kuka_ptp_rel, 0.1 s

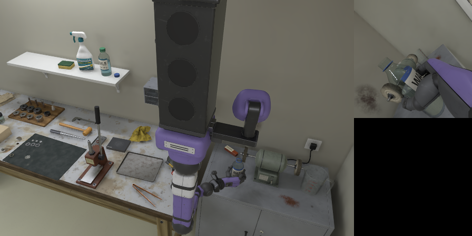R joints -94 -12 90 49 7 96, 182 440 131, 13 99 -3, 99 -13 3, 57, tips 15 10 123, 21 83 123, 4 81 123, -13 82 119, -28 82 106. Torso joints 604. Base. Camera 205 -691 1347, -26 74 -61, 94 34 0

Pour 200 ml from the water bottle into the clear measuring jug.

PTP_REL {A1 5.15, A2 -0.60, A3 2.64, A4 -4.55, A5 -1.07, A6 -3.12}
GRIP(43.0)
